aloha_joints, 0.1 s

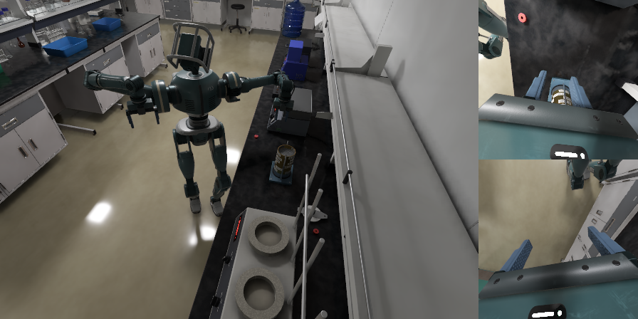R joints 6 114 27 126 -51 100 -135, 273 -314 343, 0 0 -100, 0 100 0, 110. L joints 83 96 -63 119 100 -106 -10, 304 439 245, 1 0 -100, 56 83 1, 45. Torso joints 427. Base. Camera 1373 -247 1070, -67 27 -69, 34 94 4
[1.442, 1.684, -1.100, 2.082, 1.748, -1.854, -0.172, 0.41, 0.108, 1.987, 0.470, 2.207, -0.884, 1.741, -2.364, 1.00, 0.427, 0.000, 0.000, 0.000]

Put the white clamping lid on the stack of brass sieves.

[1.442, 1.682, -1.100, 2.081, 1.748, -1.855, -0.171, 0.41, 0.107, 1.987, 0.470, 2.206, -0.884, 1.741, -2.365, 1.00, 0.427, 0.034, -0.026, 0.013]
